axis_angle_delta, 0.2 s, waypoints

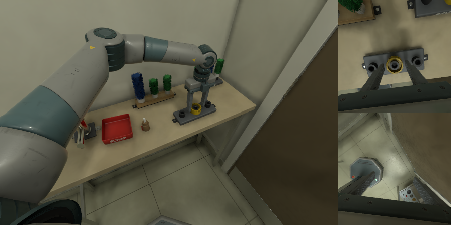R 335 -476 251, 0 0 -100, 0 -100 0, 128. L 672 23 51, 0 0 -100, 65 -76 0, 70. Base. Head 15 47. Camera 132 18 561, 66 18 -73, 26 -97 0

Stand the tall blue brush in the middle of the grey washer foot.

right position: 0.0 0.0 0.0; rotation: -0.60 -0.80 0.00 0.1
left position: -0.1 1.6 5.7; rotation: -0.21 0.98 -0.03 0.1
base: 0.0 0.0 0.0
